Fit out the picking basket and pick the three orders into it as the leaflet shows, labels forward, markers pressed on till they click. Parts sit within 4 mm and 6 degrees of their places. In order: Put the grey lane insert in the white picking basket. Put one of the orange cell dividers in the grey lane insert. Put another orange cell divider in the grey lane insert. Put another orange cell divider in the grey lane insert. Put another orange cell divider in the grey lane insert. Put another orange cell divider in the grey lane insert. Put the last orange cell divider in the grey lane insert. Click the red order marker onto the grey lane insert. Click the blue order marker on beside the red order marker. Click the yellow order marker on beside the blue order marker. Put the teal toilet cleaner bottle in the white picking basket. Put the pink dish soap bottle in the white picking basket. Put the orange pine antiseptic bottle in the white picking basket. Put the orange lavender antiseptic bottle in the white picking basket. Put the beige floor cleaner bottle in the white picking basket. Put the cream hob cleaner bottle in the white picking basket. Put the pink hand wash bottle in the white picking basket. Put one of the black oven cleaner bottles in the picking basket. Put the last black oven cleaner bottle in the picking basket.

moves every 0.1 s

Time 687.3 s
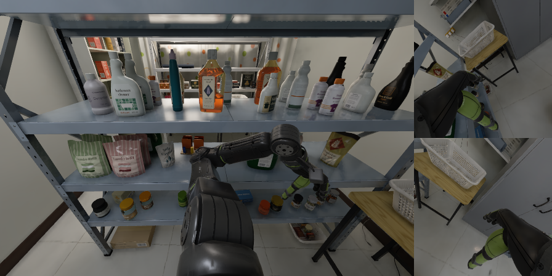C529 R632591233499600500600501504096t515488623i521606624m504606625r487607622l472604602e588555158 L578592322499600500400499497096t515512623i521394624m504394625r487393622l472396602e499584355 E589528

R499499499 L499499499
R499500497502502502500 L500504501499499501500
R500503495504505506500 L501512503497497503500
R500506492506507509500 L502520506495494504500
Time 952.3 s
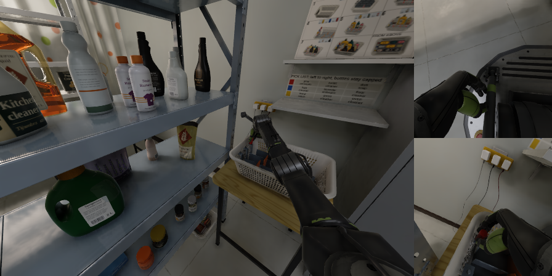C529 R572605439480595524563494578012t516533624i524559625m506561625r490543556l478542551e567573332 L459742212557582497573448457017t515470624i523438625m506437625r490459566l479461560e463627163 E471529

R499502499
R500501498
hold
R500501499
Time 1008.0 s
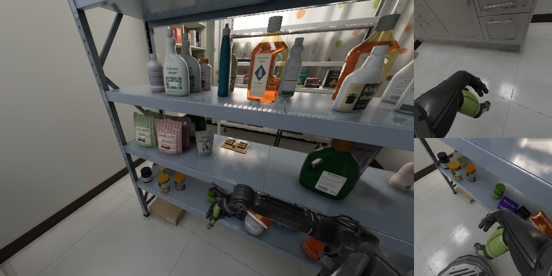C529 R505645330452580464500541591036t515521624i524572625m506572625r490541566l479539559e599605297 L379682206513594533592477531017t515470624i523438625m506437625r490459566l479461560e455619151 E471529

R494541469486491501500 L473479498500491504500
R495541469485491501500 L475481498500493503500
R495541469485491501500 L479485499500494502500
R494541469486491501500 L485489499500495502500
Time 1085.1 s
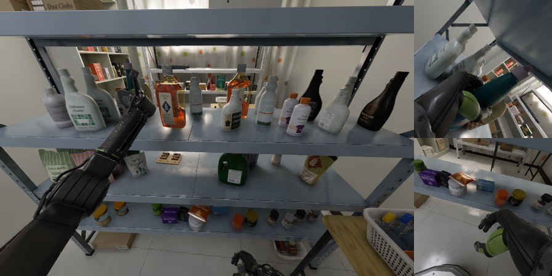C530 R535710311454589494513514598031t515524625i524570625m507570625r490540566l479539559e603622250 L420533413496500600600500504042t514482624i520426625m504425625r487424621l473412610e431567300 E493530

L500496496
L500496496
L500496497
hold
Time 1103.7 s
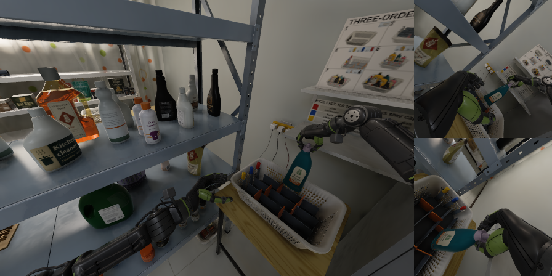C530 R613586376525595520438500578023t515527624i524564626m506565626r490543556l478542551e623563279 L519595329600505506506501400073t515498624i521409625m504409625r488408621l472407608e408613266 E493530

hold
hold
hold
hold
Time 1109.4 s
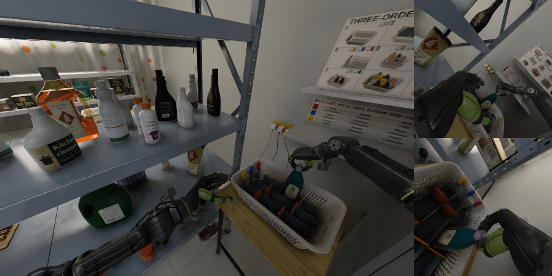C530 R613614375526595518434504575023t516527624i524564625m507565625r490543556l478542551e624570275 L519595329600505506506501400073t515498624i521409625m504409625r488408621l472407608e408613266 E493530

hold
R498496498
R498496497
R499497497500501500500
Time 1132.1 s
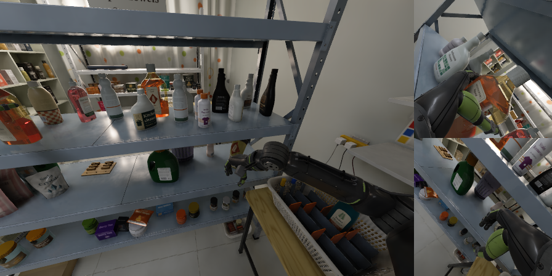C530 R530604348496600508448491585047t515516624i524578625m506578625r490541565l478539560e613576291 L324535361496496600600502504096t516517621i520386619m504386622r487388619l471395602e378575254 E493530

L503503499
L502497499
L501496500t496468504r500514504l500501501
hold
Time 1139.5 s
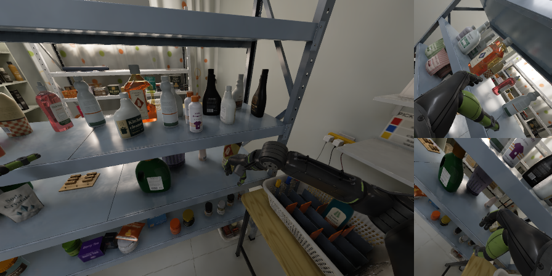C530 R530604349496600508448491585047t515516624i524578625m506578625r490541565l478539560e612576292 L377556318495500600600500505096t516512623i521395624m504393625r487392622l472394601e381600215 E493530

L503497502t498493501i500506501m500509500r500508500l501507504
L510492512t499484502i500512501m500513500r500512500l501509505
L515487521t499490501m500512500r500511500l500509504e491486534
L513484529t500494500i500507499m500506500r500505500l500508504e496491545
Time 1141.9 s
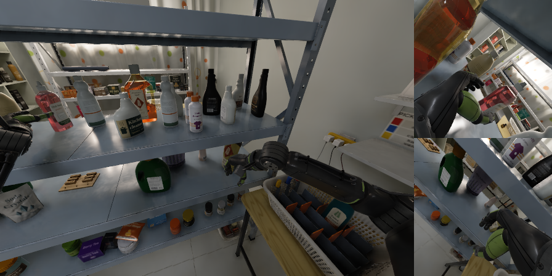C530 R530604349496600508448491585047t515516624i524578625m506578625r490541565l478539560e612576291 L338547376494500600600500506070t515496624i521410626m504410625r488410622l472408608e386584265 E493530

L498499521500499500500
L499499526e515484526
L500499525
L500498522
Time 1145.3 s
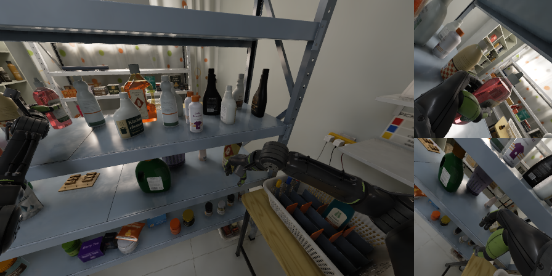C530 R530604348496600508448491585047t515516624i524578625m506578625r490541565l478539560e612576291 L337544391494500600600500506040t515482624i520427625m503427625r487427621l472428609e396571280 E493530

hold
hold
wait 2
L502496498
R501495499t500491500i500509500m500509500 L508496493
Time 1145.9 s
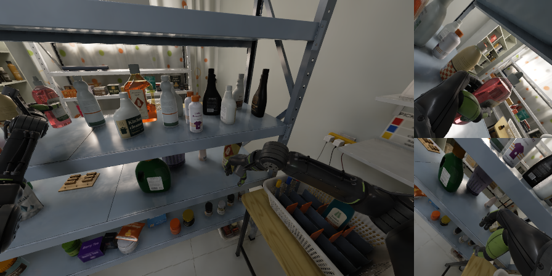C530 R530604348496600508448491585047t515516624i524578625m506578625r490541565l478539560e612576291 L337543391494500600600500506040t515482624i520427625m503427625r487427621l472428609e396571281 E493530

R502488498499501500500 L518496484
R503481498499503500500 L527496474e486527478
R503477498499503500500 L534496467
R503472498499503500500 L539497465500501500500
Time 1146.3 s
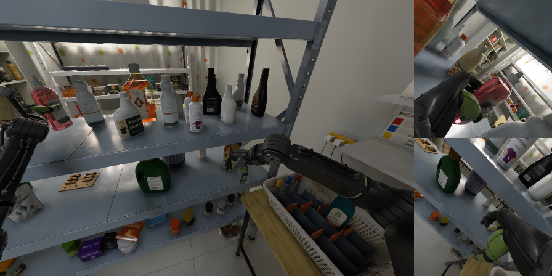C530 R531597348497600507450492586064t515507624i524586625m506586625r490541565l478539560e612573292 L348542381493500600600500507040t515482624i520426625m503426625r487427621l472428609e390582271 E493530

R503470499499504500500 L540496465
R503470499498505500500 L540496465e492516478
R503469499498504500500 L540497465e493513480
R503468499498504499500 L540497465e495511483
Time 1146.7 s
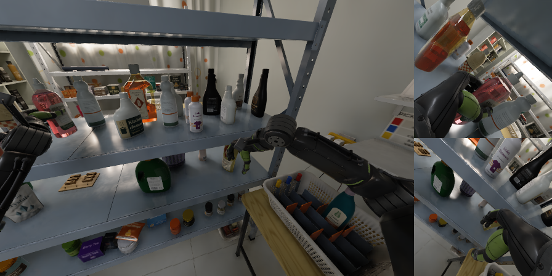C530 R531584348497600505456495590065t515507624i524586625m506587625r490541565l478539560e609567296 L365542366494500600600500506040t515482624i520426625m503426625r487427621l472428609e386590261 E493530

R504469499499504499500 L539496464e496510485
R504469498499504500500 L539496464e498508489
R503469498498504500500 L539496464e499507492
R503469499498504500500 L539496465e501506496
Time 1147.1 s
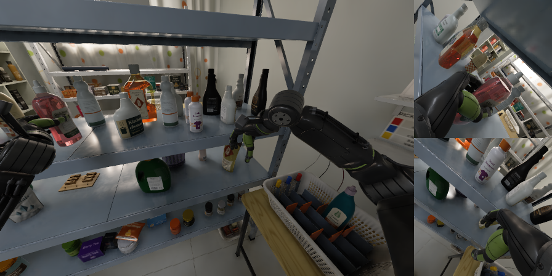C530 R532571348498600502462497592065t515507624i524586625m506587625r490541565l478539560e605560299 L382541351494500600600500506040t515482624i520427625m503427625r487427621l472428609e385594256 E493530

R503469499499504500500 L540497465e503505500
R503471498499504499500 L543496469500502500500t501471493l502502500e505504506
R503474498499504499500 L546494476500503500500e510503516
R502478499499503500500 L548491486501505500500e515500525
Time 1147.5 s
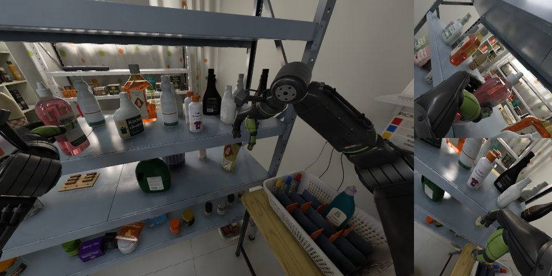C530 R533558348499600500467499594065t515507624i524586625m506587625r490541565l478539560e601553302 L401540338496500600600500504040t515482624i520427625m503427625r487427621l473428609e388595259 E493530

R503483499499502500500 L549489497501508500500t501471492l500501500e519497530
R502489499 L551488504500510501500e522496533
L550488508500510501500e524494533
L549488509500510500500e527493532
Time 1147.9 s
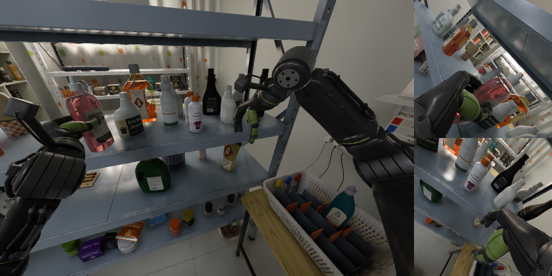C530 R533553348499600499469500595065t515507624i524586625m506587625r490541565l478539560e599550303 L422536339510500600600500490040t514482624i520427625m503427625r487427621l472427609e397594272 E493530

L549487508500511500500e527492529
L549488508500511500500e527492526
R501499498 L549490508500510500500e527492524
L548493507501511500500e526495519
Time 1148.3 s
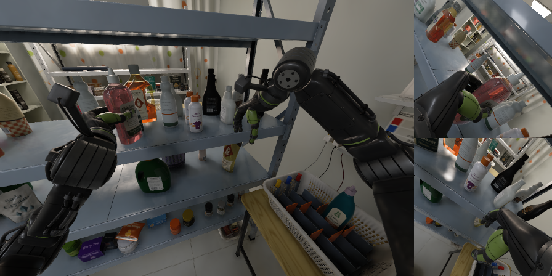C530 R534554348499600500469500595065t515507624i524586625m506587625r490541565l478539560e600550303 L445533344525500597597500475040t514482624i520427625m503427625r487427621l472427609e409590284 E493530

L548498506501512500500e525500514
L548506505500513500500e523506509
L546512503500513500500e519511504
L544519500500514500500e514516499
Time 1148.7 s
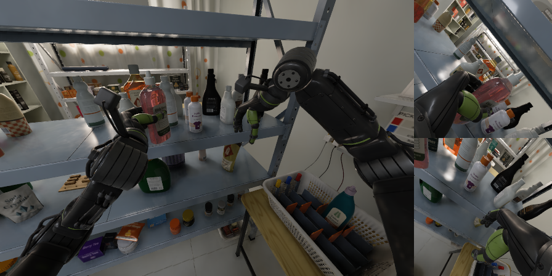C530 R534554348499600500469500595065t515507624i524586625m506587625r490541565l478539560e599550302 L466535346543500590590500457040t514482624i520427625m503426625r487427621l472427609e419592289 E493530

L541525499500514500500e510520494
L538529498500514500500e506522490
L537532497500514500500e503523487
L535533496500513500500e502522486
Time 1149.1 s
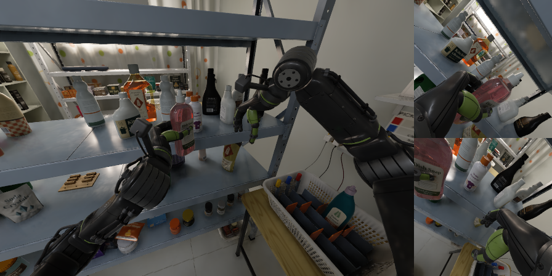C530 R534553348499600500469500595065t515507624i524586625m506587625r490541565l478539560e599550303 L485548346561500579579500439040t514482624i520427625m503426625r487427621l472427609e423601285 E493530

L535533496500513500500e502520486
L536533497500514500500e502519486
L535532497500514500500e502516487
L535533497500513500500e502514488
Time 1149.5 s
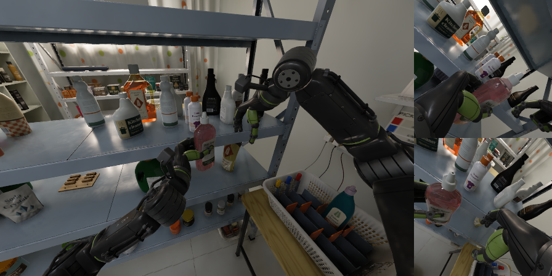C530 R534554348499600500469500595065t515507624i524586625m506587625r490541565l478539560e599550303 L502564345576500565565500424040t514482624i520427625m503426625r487427621l472427609e424610279 E493530

L534532497500513500500t503471492m501509497e503512490
L530528497500512500500e504510492
L524522497500509500500e504507495
L514513497500506500500e502503498
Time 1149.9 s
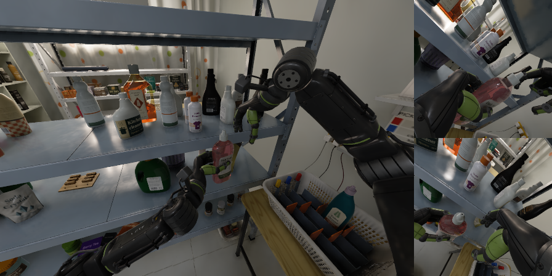C530 R534554348499600500469500595065t515507624i524586625m506587625r490541565l478539560e599550303 L516577343586500551551500414040t515482624i520427625m504427625r487427621l472427609e426614275 E493530

L505504498
hold
hold
hold
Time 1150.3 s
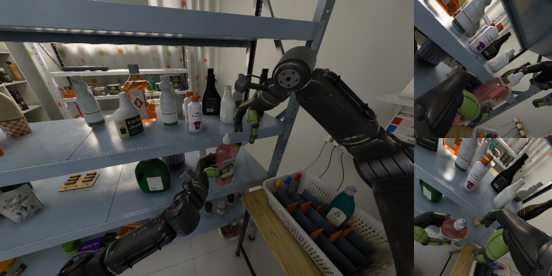C530 R534553348499600500469500595065t515507624i524586625m506587625r490541565l478539560e599550303 L518578343587500549549500413040t515482624i520427625m504427625r487427621l472427609e426615275 E493530

hold
hold
L497497499
L496497499
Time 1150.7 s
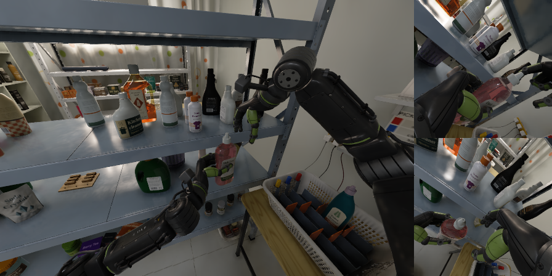C530 R534553348499600500469500595065t515507624i524586625m506587625r490541565l478539560e599550303 L517578343587500549549500413040t515482624i520427625m504427625r487427621l472427609e426614275 E493530

hold
hold
hold
B500500498
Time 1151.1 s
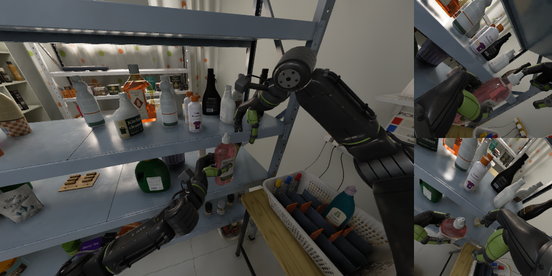C530 R534553348499600500469500595065t515507624i524586625m506587625r490541565l478539560e599550303 L517578343587500549549500413040t515482624i520427625m504427625r487427621l472427609e426614275 E493530

B501500492
B503501481
B505501469
B507501458
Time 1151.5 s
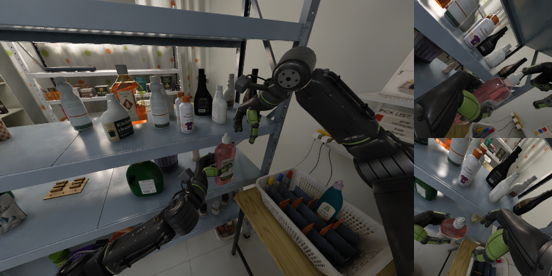C530 R534553348499600500469500595065t515507624i524586625m506587625r490541565l478539560e598550304 L517578343587500549549500413040t515482624i520427625m504427625r487427621l472427609e425614274 E493530

B508502449
B509502441
B510502433
B511502428
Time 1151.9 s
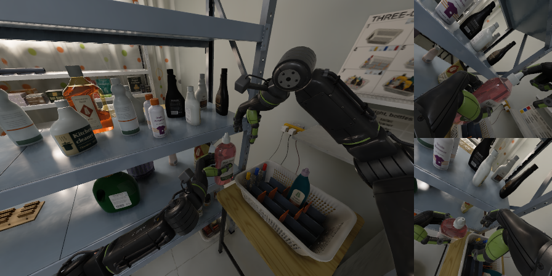C530 R534554348499600499469500595065t515507624i524586625m506587625r490541565l478539560e597550305 L517578343587500549549500413040t515482624i520427625m504427625r487427621l472427609e425614272 E493530

B511502425
B512502423
B512502424
B511502426
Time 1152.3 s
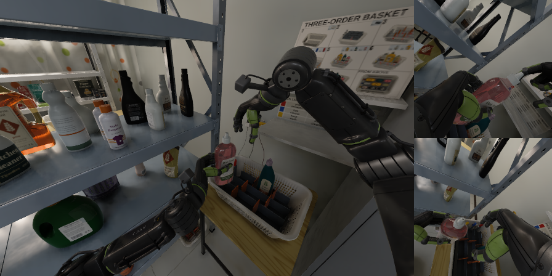C530 R534554348499600499469500595065t515507624i524586625m506587625r490541565l478539560e597550305 L517578343587500549549500413040t515482624i520427625m504427625r487427621l472427609e424614272 E493530

B511502428
B510502434
B509502440
Ll499502500 B507502449
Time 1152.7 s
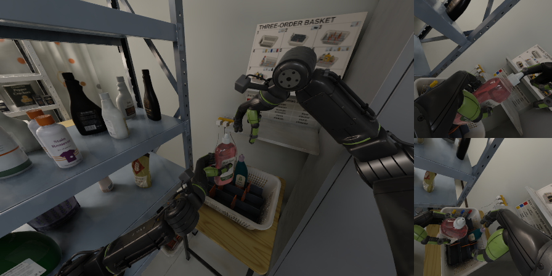C530 R534554348499600500469500595065t515507624i524586625m506587625r490541565l478539560e598550304 L517578343587500549549500413040t515482624i520427625m504427625r487427621l472427609e425614273 E493530

B506501457
B505501468
B503501480
Ll501503499 B501501491
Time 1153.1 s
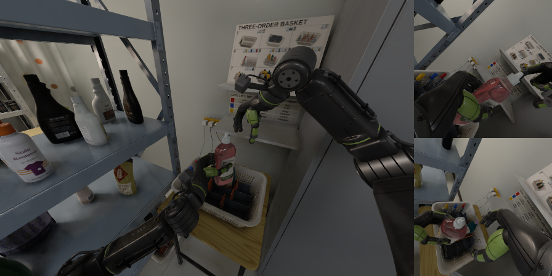C530 R533554348499600500469500595065t515507624i524586625m506587625r490541565l478539560e599550303 L517578343587500549549500413040t515482624i520427625m504427625r487427621l471428610e425614274 E493530

hold
hold
hold
hold
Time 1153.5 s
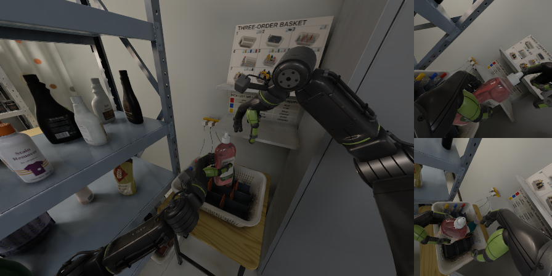C530 R534553348499600500469500595065t515507624i524586625m506587625r490541565l478539560e599550303 L517578343587500549549500413040t515482624i520427625m504427625r487427621l472429609e426614275 E493530

hold
hold
hold
R498498498 L504507501500504500500
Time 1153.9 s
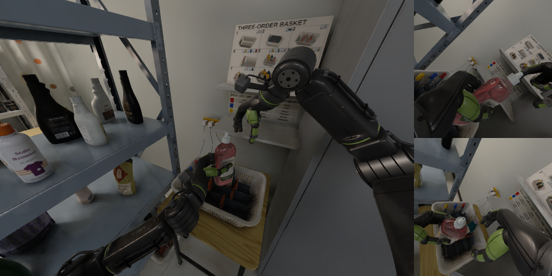C530 R534554348499600500469500595065t515507624i524586625m506587625r490541565l478539560e599550303 L518578343587500549549500413040t516482624i520427625m504427625r487427621l472429609e426614275 E493530

L510517503500508500500
R497498499 L514525506501511500500t500471493l500502500
R497498499500499500500 L517527507501513500500e496498500
R498498498 L518530507500514501500
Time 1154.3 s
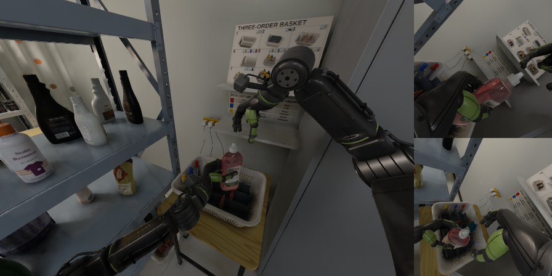C530 R533553348499600499468500595065t515507624i524586625m506587625r490541565l478539560e599550303 L525590346595500532532501405040t515482625i520427625m504427625r487427621l472428609e425615274 E493530

L516528506500514500500
L513522504501511500500
L509515503501508500500
L505507501
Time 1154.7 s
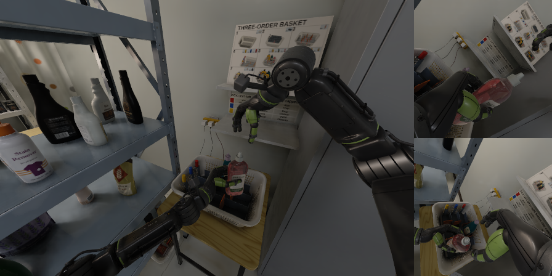C530 R533553347499600499468500595065t515507624i524586625m506587625r490541565l478539560e599550303 L531600348598500518518501402040t514483625i520427625m504427625r487427621l472428609e426615274 E493530

L501500499500501500500
hold
L498498499
hold
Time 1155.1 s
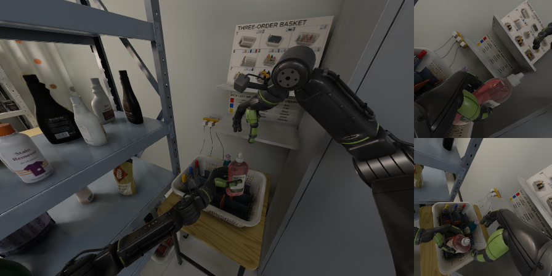C530 R533553348499600499468500595065t515507624i524586625m506587625r490541565l478539560e599550303 L531600348599500517517501402040t514483625i520427625m504427625r487427621l472428609e426615275 E493530

Lt502470492i500514497
hold
R498498498
hold
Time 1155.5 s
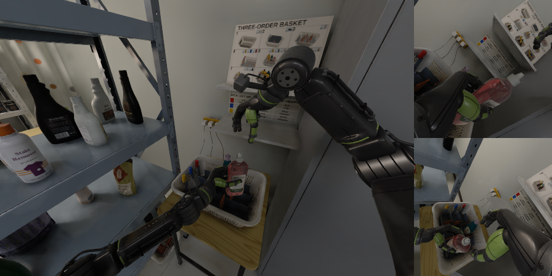C530 R533553347499600499468500595065t515507624i524586625m506587625r490541565l478539560e598550303 L531600348598500517517501402040t514483625i520427625m504427625r487427621l472428609e426615275 E493530

hold
R499499498
hold
R499505498t500507500i500494500m500495500
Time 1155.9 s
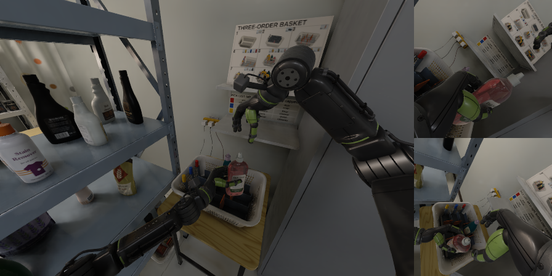C530 R533553347499600499468500595065t515507624i524586625m506586625r490541565l478539560e599549303 L531600348598500517517501402040t514483625i520427625m504427625r487427621l472428609e426615275 E493530

R499516497
R499526497i500494500m500495500
R499531497501500500500i500499500m500499499
R499531496t501509499i499495500m500495499r500500499l501500499
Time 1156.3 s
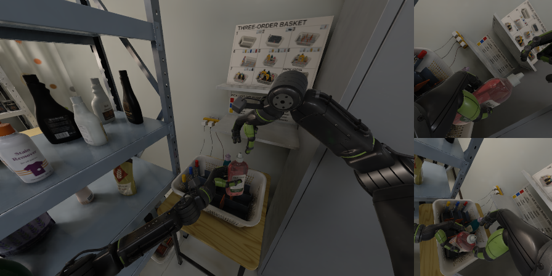C530 R533566347499600500468500595052t515514624i524580625m506581625r490541565l478539560e602556301 L531600348598500517517501402040t514483625i520427625m504427625r487427621l472428609e426615275 E493530

R499528497t500504500i499498500m500498500r500499500l501500500
R498524498t501510499i499494499m500494499r500500498l501500498 L499498498500500500500
R498521498t500496501i500502501m500501501r500500501l500500501
R499514499i501502501
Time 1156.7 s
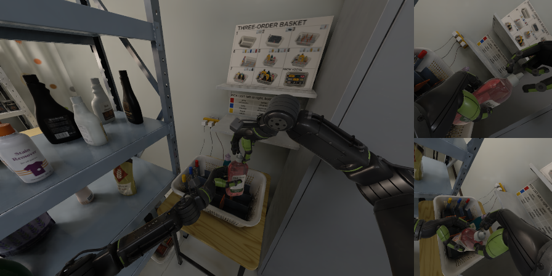C530 R532576346499600500468500595044t516519624i523578625m506578625r490540565l479539559e604562299 L531600348598500517517501402040t514483625i520427625m504427625r487427621l472428609e426615275 E493530

R499506499t499493501l500500501 L499497499
Rm500501500
hold
hold
Rt500513500i500487500m500488500
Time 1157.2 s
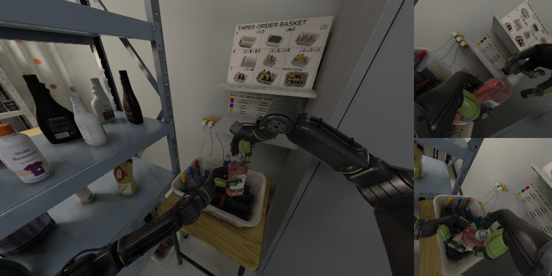C530 R532577346499600500468500595050t515514625i524579626m506579625r490540566l479539560e605563299 L531600348598500517517501402040t514483625i520427625m504427625r487427621l472428609e426615275 E493530

hold
Rt500512500i500485500m500487500
Rt500512499i499492499m500488499
Rt500504499i499497499m500494499
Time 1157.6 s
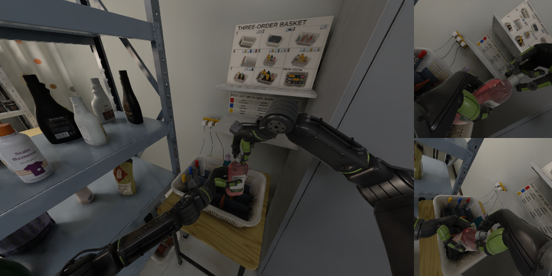C530 R532577347499600500468500595021t515529625i524564626m506564626r490540566l479539560e605563299 L531600348598500517517501402040t514483625i520427625m504427625r487427621l472428609e426615275 E493530

Rt500500499i499496499m500499499 L499498499
Rt501507498i499493499m500496498r500500499l500500499 Lt504470492r500503500
Rt501515495i499490497m500493497r500500497l500500497
Rt502517495i499490497m500492497l501500497
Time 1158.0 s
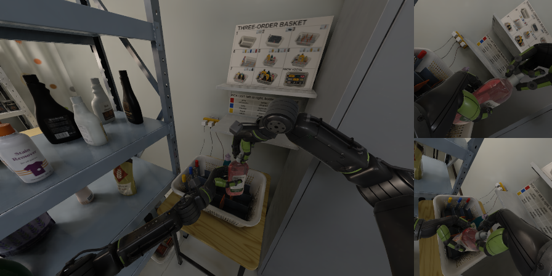C530 R532577347499600500468500595019t515530624i524562626m506564625r490540564l479539558e605563299 L531600348598500517517502402040t514483625i520427625m504427625r487427622l472428609e426615275 E493530

Rt501513496i499492497m500493497r500500497
Rr500500497l501501497
hold
R500498498r500500497l500500498
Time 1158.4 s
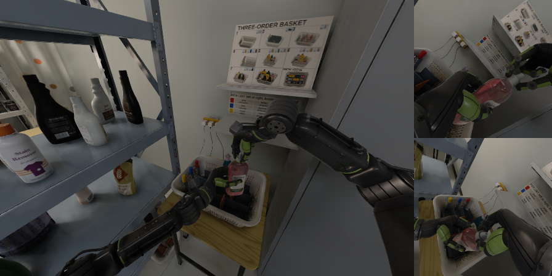C530 R532577347499600500468500595019t515530624i524562625m507564625r490540561l479540555e605563299 L531600348598500517517502402040t514483625i520427625m504427625r487427622l472428609e426615275 E493530

Rr500500497l500500498
R499498498t501513497i498491498l500500498
Rt501515496i498490497m499492497r500501498l500501498
Rt501517495i498489497m499491497r500501498
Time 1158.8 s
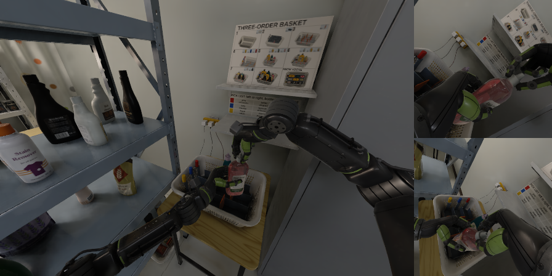C530 R532577346499600500468500595018t515530624i524562626m506564625r490541558l479540552e605563299 L531600348598500517517502402040t514483625i520427625m504427625r487427622l472428609e426615275 E493530

Rt501518494i498489496l500501499 L499499499t502484497i500507499m500504499r500502500l500501500
Rt501515496i498490497m500492497r499501499l500501499 Lt499500500i500501500m500501500r500501500l501500500
Rt500513496i498491497m500493497 Lt500502500i500498500m500498500r500498500l500498500
Rt500512497i498492498r499501499 Lt500503500i500496500m500495500r500495500l500495500
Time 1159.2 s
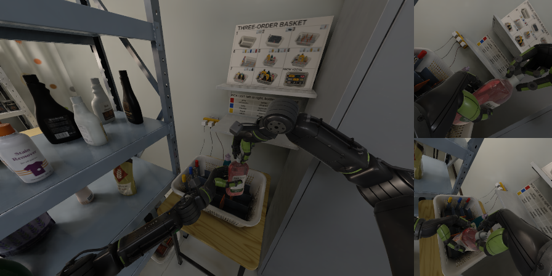C530 R533577346499600500468500595018t515530624i524562626m506564625r490542556l478541551e605563299 L531600348598500517517501402045t514486625i520426625m504426625r487426622l472427609e426615275 E493530

Rm500494498r500502499 Lt501508499i500489500m500489500r500488500l499485500
Lt501514499i500484500m500485500r500485500l500484500
Lt501510500i500488500
Lt500504500m500494500l501497500
